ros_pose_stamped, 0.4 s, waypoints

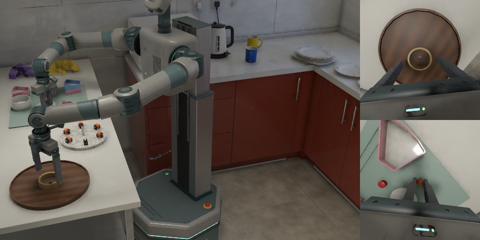R 557 -382 30, 0 0 -100, 96 26 0, 25. L 797 210 62, 0 0 -100, -26 97 0, 120. Base. Camera 1265 1701 1104, -53 -70 -48, -79 61 0
right_pose: {position: {x: 0.5574, y: -0.3816, z: 0.0295}, orientation: {x: -0.607, y: -0.794, z: 0.001, w: 0.002}}
right_gripper: {position: 0.0248}
left_pose: {position: {x: 0.7975, y: 0.2095, z: 0.0619}, orientation: {x: 0.130, y: -0.991, z: 0.000, w: 0.000}}
left_gripper: {position: 0.1200}
base: {forward: 0.0000, left: 0.0000, turn_left: 0.000}

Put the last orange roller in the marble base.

right_pose: {position: {x: 0.5556, y: -0.3196, z: 0.0939}, orientation: {x: -0.650, y: -0.760, z: -0.001, w: 0.002}}
right_gripper: {position: 0.0000}
left_pose: {position: {x: 0.7973, y: 0.2094, z: 0.0622}, orientation: {x: 0.130, y: -0.992, z: 0.000, w: 0.000}}
base: {forward: 0.0001, left: 0.0000, turn_left: 0.000}
